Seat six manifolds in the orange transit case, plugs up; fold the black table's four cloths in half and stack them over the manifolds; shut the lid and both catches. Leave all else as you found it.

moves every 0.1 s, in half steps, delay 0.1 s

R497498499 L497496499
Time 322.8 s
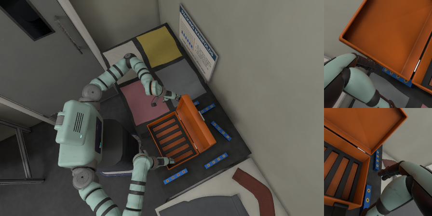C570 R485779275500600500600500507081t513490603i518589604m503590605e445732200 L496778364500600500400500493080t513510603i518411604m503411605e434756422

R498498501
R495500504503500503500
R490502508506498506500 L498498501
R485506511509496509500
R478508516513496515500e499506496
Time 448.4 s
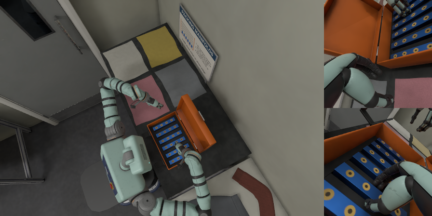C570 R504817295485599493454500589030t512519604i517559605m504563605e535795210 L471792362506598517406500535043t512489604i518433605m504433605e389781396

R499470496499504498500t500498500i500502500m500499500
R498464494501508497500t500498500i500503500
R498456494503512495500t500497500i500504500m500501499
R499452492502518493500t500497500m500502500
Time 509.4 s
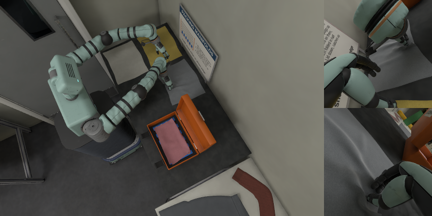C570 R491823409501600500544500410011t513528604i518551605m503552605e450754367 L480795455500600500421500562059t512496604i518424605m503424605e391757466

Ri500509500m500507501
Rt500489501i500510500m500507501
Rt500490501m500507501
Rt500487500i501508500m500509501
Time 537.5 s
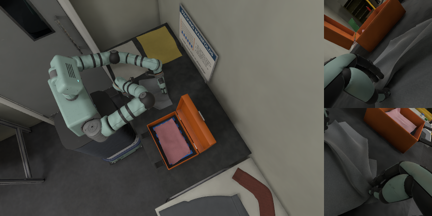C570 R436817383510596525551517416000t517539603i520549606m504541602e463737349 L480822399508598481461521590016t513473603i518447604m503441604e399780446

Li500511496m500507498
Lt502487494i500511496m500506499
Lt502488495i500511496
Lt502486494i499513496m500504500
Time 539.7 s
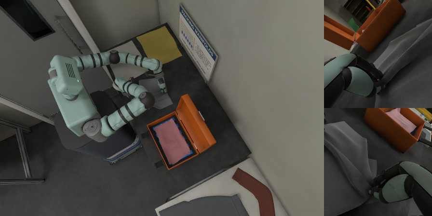C570 R436817383510596525551517415000t517539603i520549606m504541602e463737349 L480822399508598481461521590000t512462602i518454605m503454604e399780446

R498494501496502501500 L497488499504500501500
R498490501493504504500 L497486499507502502500
R497486499491506505500 L497480499507502502500
R499484498489508504500 L496474499508502504500m501508496
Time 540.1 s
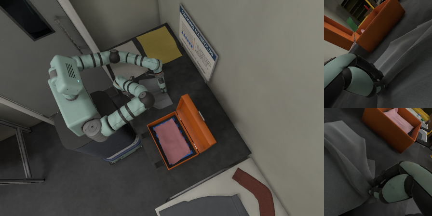C570 R436816383508598521548514413000t517539603i520549606m504541602e463737349 L480820399507599484461517591000t512462602i518454605m503454604e400779446

R499480498487508504500 L496470499509502503500
R498476501487506506500 L496468501509502503500
R498474501485506507500 L496464501510502505500
R497470499485506505500 L496460501509500503500e513464500
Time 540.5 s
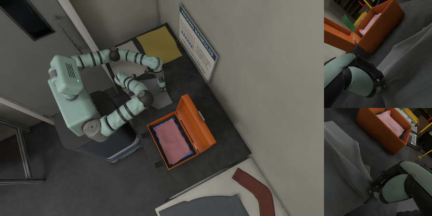C570 R436812383505599511543508410000t517539603i520549606m504541602e462735350 L479814400504600491462510592000t512462602i518454605m502455604e401774447

R499468498487506504500 L497460503507498502500e509466503
R500466500488504502500 L497460503505498503500e509470501
R500464500490500501500 L497458503
R501464497492498501500 L497458505500498500500
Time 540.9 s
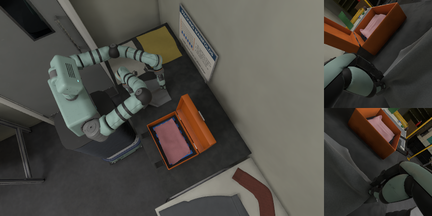C570 R436805383502600500540499408000t516539603i520549606m504541602e460730351 L479806401502600496461504592000t512462602i518454605m502455604e403766448

R501462497494498500500 L497458505498496501500
R501460497495496497500 L497458503497496499500
R501460497495496497500 L497458503497494499500
R501462496496496499500e492474494 L497460505497494499500
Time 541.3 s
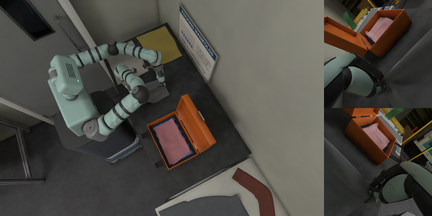C570 R437797382503600496542495409000t516539603i520549606m504541602e458723351 L479797402503600495458506591000t512462602i518454605m502455604e403762450

R501462496496494499500e492476494 L497460505497496499500
R501460497497494497500 L497460505496496499500
R501462497497494497500 L496462506495494497500
R503464497497492499500 L494462508497490497500
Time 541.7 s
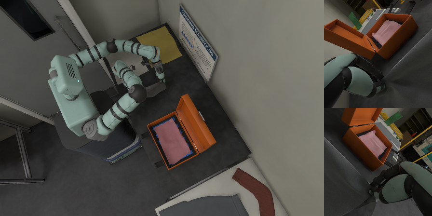C570 R437789382504600493545492411000t517539603i520549606m504541602e456716350 L479789403504600492455509589000t512462602i518454605m502455604e402758452

R505466496497488499500 L496466514497488499500
R508468497497484499500 L496470518497486499500t505477487
R511472496497482499500 L493472523497480499500
R515476495497478497500i496479490 L492474528497476499500
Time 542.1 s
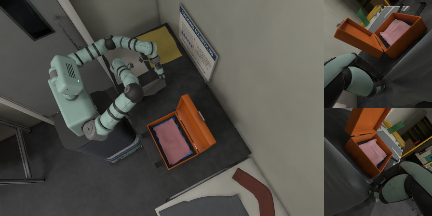C570 R439782381505600492554490417000t517539603i520549606m504541602e453709347 L479782407506599491446511583000t512462602i518454605m502455604e399755456

R518478496497474497500 L491478530499476498500
R518480498497472499500 L489480531500472500500
R521480499500470500500m500496498 L487480532500470500500
R523482499499470498500 L487482532499470498500
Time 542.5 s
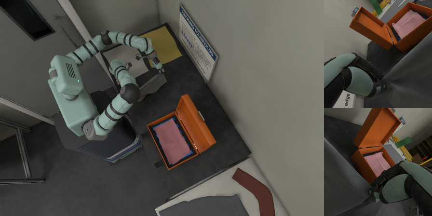C570 R444778381508599492570488429000t516539603i519549606m504541602e450703344 L477778414509599492430512570000t512462602i518454605m502455604e394752463

R525482498499470498500 L487482530497472499500
R525480500499470498500 L485480530498472501500e470474525
R526480502499470498500 L485480530500470500500e472472522
R526482502499470498500 L486480528499470498500
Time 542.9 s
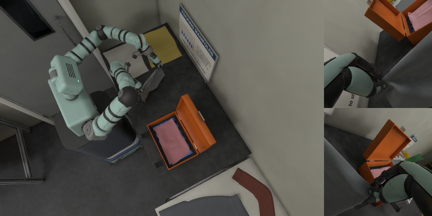C570 R450774381511599493584487448000t517540603i519550606m504540602e449699338 L474774422511599493416513553000t511462602i518454605m502455604e387747470

R527482504499472498500 L485482524500470500500
R529480505499472498500 L482480523500470500500
R530480507501470497500 L482480523499470498500
R528482508501470497500 L482480523502472499500
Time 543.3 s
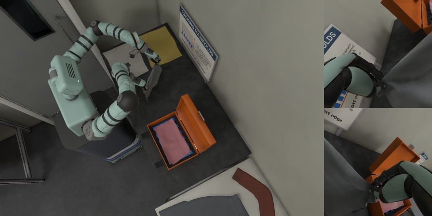C570 R456771383513599495594486468000t517540603i519550606m504540602e450696332 L471771427514599495406514532000t511462602i518454605m502455604e381742474

R528482509499470498500 L482480521502472499500
R531480511499470498500 L481482519500470500500
R531480511501470497500 L480480517499470498500
R529482511501470497500 L482480515499470498500
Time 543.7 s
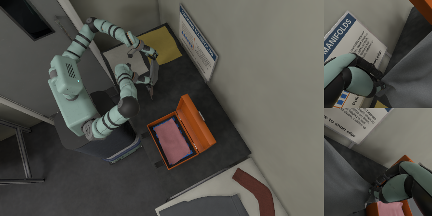C570 R463767386515599498598485490000t517540603i519550606m504540602e451695324 L468767433515599499402515510000t511462602i518454605m502455604e377737476

R530482513502470499500 L482480515500470500500
R530480515502470499500 L482480515502470499500
R529480518501470497500 L483482512502470499500
R530480520501472497500 L482482510500470500500
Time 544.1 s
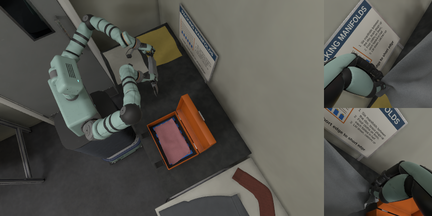C570 R470763390515599502598484513000t517540602i519550606m504539602e454697317 L464763436516599502402517487000t511462602i518454605m502455604e374731476

R528482520501472497500 L482482508500472500500
R525484517501474497500 L484482508502476499500
R520486515502478499500 L487486504502478499500
R517488513502482499500 L490486501500482500500
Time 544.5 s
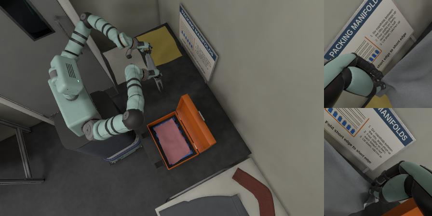C570 R477760394516599505593483533000t517540602i519550606m504539602e456699312 L461760439516598506407517467000t511462602i518454605m502455604e373726475

R511490509500488500500 L492488501500488500500
R506492506500492500500 L494492502502492499500
R501494504 L494496502502494499500
R500496500502498499500
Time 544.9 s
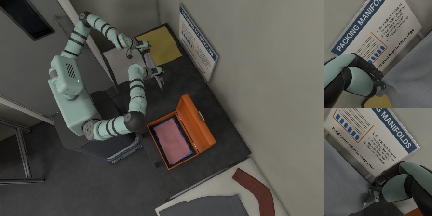C570 R479759396515599507590483541000t517540602i519550606m504539602e458701311 L459759439516598508411518459000t511462602i518454605m502455604e373723474

hold
hold
hold
hold
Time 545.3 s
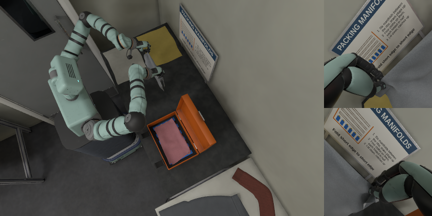C570 R479759396515599508589483541000t517540602i519550606m504539602e458701310 L459759439516598508411518459000t511462602i518454605m502455604e373723474

L497496499
hold
hold
B499498500
B497493500
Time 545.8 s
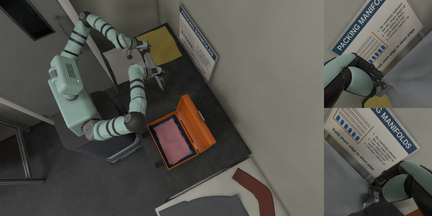C570 R479759396515599508589483541000t517540602i519550606m504539602e458701310 L459759439516598508411518459000t511462602i518454605m502455604e373723474

B494485501
L499494490500500500500 B491476501
R500496487 L502494487 B488468501
B485462502
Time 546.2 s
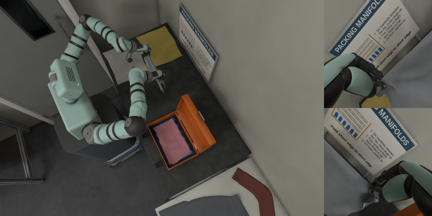C570 R480759389516599507589483542000t517540602i519550606m504539602e459701303 L460759432516598507411518458000t511462602i518454605m502455604e374723467

B482455502
B480449502
B479445502
B477442502
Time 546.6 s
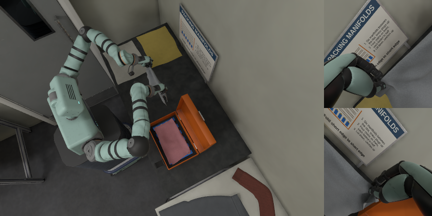C570 R484759367515599508589483542000t517540602i519550606m504539602e463701284 L464759410516598508411518458000t511462602i518454605m502455604e377723446

B476439503
B476436503
B475436502
B475437502
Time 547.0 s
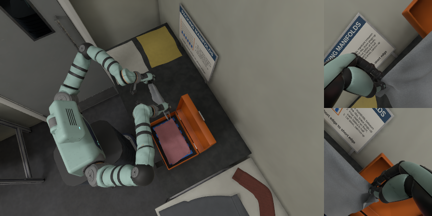C570 R489758339515598508589483543000t517540602i519550606m504539602e468701256 L468759382516598508411518457000t511462602i518454605m502455604e381723418

B476438503
B477441503
B478444502
L496498501 B480449502
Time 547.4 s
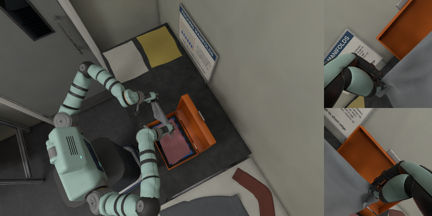C570 R494759311515599508588483544000t517540602i519550606m504539602e474701228 L473758354516598508412518456000t511462602i518454605m502455604e385723389

B482455502
B485461501
B488468501
B491476501
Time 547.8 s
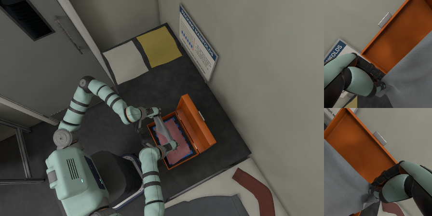C570 R498759291515598508588483544000t517540602i519550606m504539602e479701207 L477758333516598508412518456000t511462602i518454605m502455604e389723368

B494484501
B497492501
hold
hold
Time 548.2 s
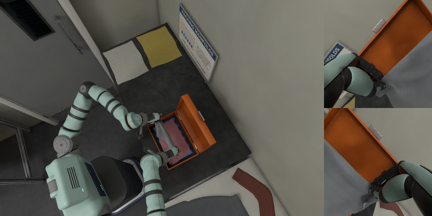C570 R499759286515599508588483544000t517540602i519550606m504539602e480701200 L478759328516598508412518456000t511462602i518454605m502455604e390723360

hold
hold
hold
hold
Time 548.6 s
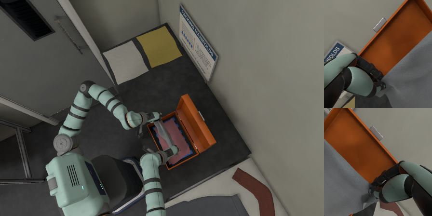C570 R499759286515599508588483544000t517540602i519550606m504539602e480701199 L478759329516598508412518456000t511462602i518454605m502455604e390723360

hold
hold
hold
hold
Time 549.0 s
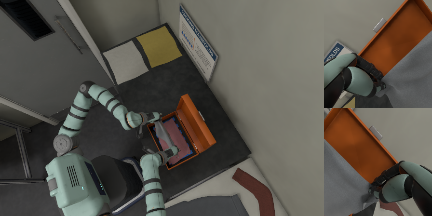C570 R499759286515599508588483544000t517540602i519550606m504539602e480701199 L478759328516598508412518456000t511462602i518454605m502455604e390723360

hold
hold
hold
hold
hold
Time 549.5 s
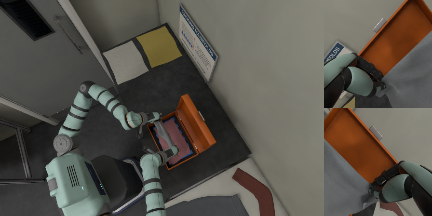C570 R499759286515599508588483544000t517540602i519550606m504539602e480701200 L478759328516598508412518456000t511462602i518454605m502455604e390723360

hold
hold
hold
hold
hold
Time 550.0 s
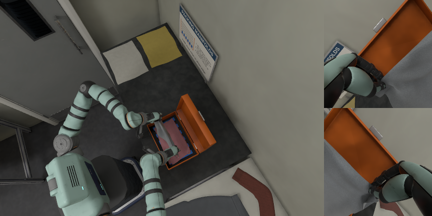C570 R499759286515599508588483544000t517540602i519550606m504539602e480701200 L478759328516598508412518456000t511462602i518454605m502455604e390723360

hold
hold
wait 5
R505498503 L505500503
R513498508 L516502509
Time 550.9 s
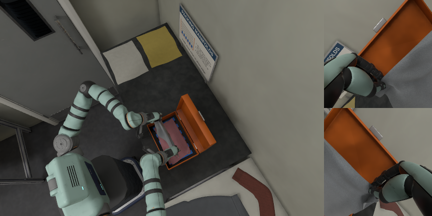C570 R499759286515599508588483544000t517540602i519550606m504539602e480701200 L478759328516598508412518456000t511462602i518454605m502455604e390723360

R525500513499502498500 L528504516500502500500
R534500518499504498500 L539508521500504500500
R537500521500504500500 L542510524500504500500
R537502521500504500500 L542510524500504500500
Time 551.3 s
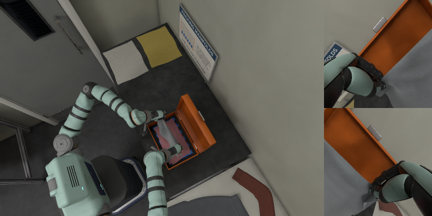C570 R505759289516598507589483543000t517540602i519550606m504539602e481702203 L484760332515599508411517457000t511462602i518454605m502455604e393726359

R536500520 L541510522501504497500
R536500520502504499500 L541508522501504497500
R534500520 L541508522
R534502518501502497500 L539510523501502497500
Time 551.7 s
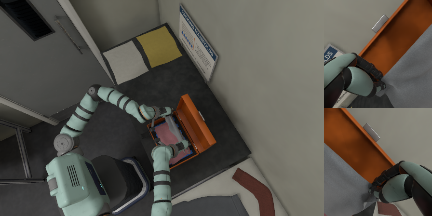C570 R513760294515599507590483540000t517540602i519550606m504539602e483705208 L494763337515599507410517460000t511462602i518454605m502455604e399731358

R528506514501502497500 L533512516501504497500
R521508512502502499500 L525514513
R518512509500502500500 L520512510
R517512507 L520512508
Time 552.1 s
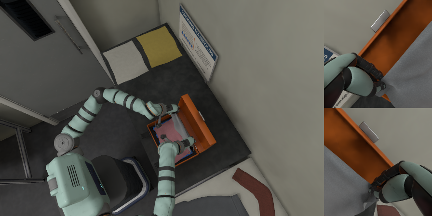C570 R520762298516599507591483539000t517540602i519550606m504539602e484708212 L502767342516599507409517462000t511462602i518454605m502455604e403735356

R515512508 L518514509500502500500
R515514508502502499500 L515516508
R510514505 L511514507
R505516503 L507514502
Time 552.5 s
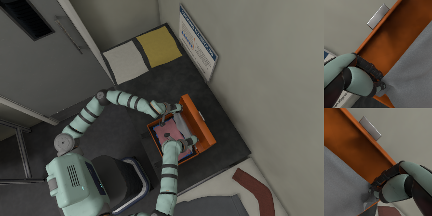C570 R524765300516599507591483538000t517540602i519550606m504539602e485711215 L506770344515599507409517462000t511462602i518454605m502455604e406737354

R503518501 L502514499
R500518500 L498514501
R497516499 L498514501
R497518499 L497514499
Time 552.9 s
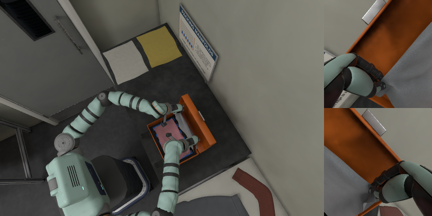C570 R526770301516598507591483537000t517540602i519550606m504539602e486714216 L508774344516599507409517463000t511462602i518454605m502455604e407740353

R497516499 L497512499
R497514497 L495510497
R492508494498498501500 L487508494500498500500
R489504493499496503500 L482504491499496503500
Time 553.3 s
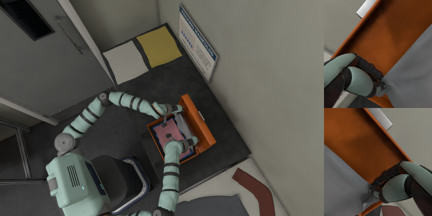C570 R525774301516598507591483537000t517540602i519550606m504539602e487715217 L508778344516599507409517462000t511462602i518454605m502455604e407742354

R487502492499496503500 L480502490499496503500
R487502492499496503500 L479500488499496503500
R485500492499496503500 L480502490499496503500
R485500492499496503500 L480502490499496503500
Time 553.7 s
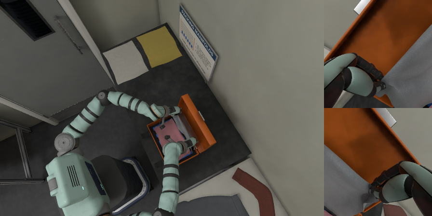C570 R523776300514599506590485540000t517540602i519550606m504539602e487715215 L504779343514599507410516460000t511462602i518454605m502455604e405741355

R487500492499496503500 L480502490499496503500
R487502492499496503500 L482500489499496503500
R487502492499496503500 L480500490499496504500
R485500492499496503500 L480500490499496504500
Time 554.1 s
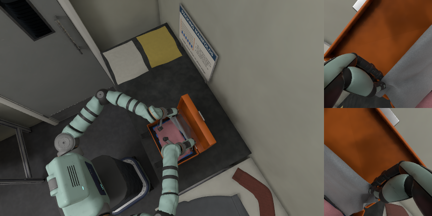C570 R520777298512599506589487543000t517540602i519550606m504539602e488715213 L500780341512599506411514457000t511462602i518454605m502455604e404741356

R487500492499496503500 L480500490499496503500e496490501
R487500492499496503500 L482500489499496503500
R489500493499496503500 L484500491499496503500
R492500496 L489498493
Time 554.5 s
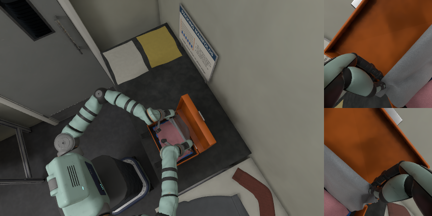C570 R518777297510599505588489546000t517540602i519550606m504539602e488715211 L496781339510599506412511454000t511462602i518454605m502455604e402739357

hold
hold
hold
hold
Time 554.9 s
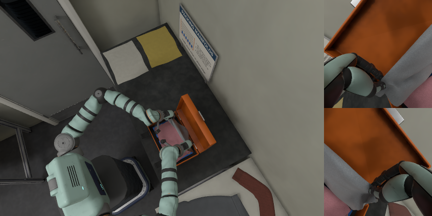C570 R517778296509599505588489547000t517540602i519550606m504539602e488715211 L495781338509599506412511453000t511462602i518454605m502455604e402738357

hold
hold
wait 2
R499500498500498500500 L496498501
R502502499 L498500501498498501500
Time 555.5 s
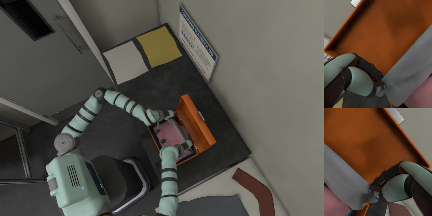C570 R517778296509599505588490547000t517540602i519550606m504539602e488715211 L495781338509599505412511453000t511462602i518454605m502455604e402738357

R505506503500496500500 L500502500498496501500
R508512504500494500500 L501504502500494500500
R508514506500496500500 L501506502i498519491
R508514506500496500500 L500506500500496500500
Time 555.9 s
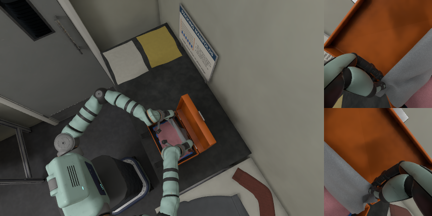C570 R519781297509599505586490550000t517540602i519550606m504539602e489717211 L495782339509599505414510450000t511462602i518454605m502455604e403739357

R508514504500494500500 L498506501500494500500
R505512503 L498506501500494500500
R501512502502498499500 L497506499
R497512499500498500500 L495508497i498519490
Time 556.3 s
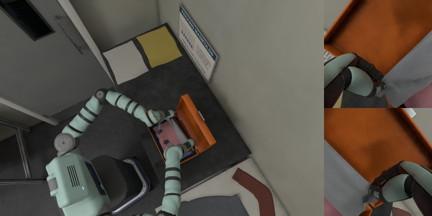C570 R520784299508599505584490553000t517540602i519550606m504539602e490719212 L495785339508600505416510447000t511462603i518455605m502455604e403740356

R492512496 L491510497
R489512493 L488512496
R485512492 L485512494
R482512491499502503500 L485514492499502503500
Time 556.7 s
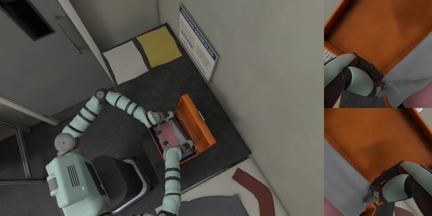C570 R519788298508600505584490553000t517540602i519550606m504539602e490721212 L494788338509599505416510447000t511462603i518455605m502455604e403741357

R482514489 L484514491
R479514488499502503500 L482512491497502503500
R479512488497504503500 L482512491497502503500
R479512488 L482514491499502503500
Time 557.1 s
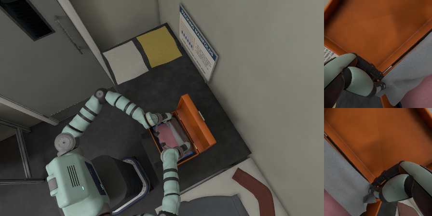C570 R515791296507600504585492552000t517540602i519550606m504539602e491721212 L490791336507600503415507448000t511462603i518455605m502455604e401742358

R480514490499502503500 L482514491499502504500
R480514490499502504500 L482514491497502505500
R479514488497502505500 L482514491
R479514488497502503500 L482512489499502503500
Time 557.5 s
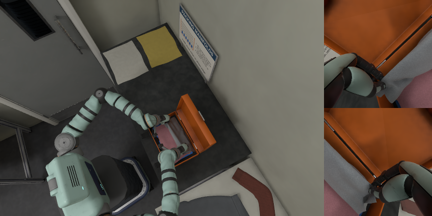C570 R511795294504600503586495550000t517540602i519550606m504539602e491722211 L487795335504600502414504450000t511462603i518455605m502455604e400744359

R480514490499502503500 L482512491499502503500
R480512490499502503500 L482514491497502503500
R479512488497502503500 L482514491497502503500
R479514488 L482512491499502503500
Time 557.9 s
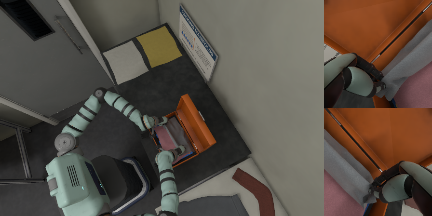C570 R506799291502600501587498549000t517540602i519550606m504539602e491723211 L483799333502600500413502451000t511462603i518455605m502455604e399745361

R480514490499502503500 L482512491499502503500
R482512489499504504500 L484514491499502504500
R484512491497502503500 L487514492499502504500
R485514492497500503500 L487514494497502503500
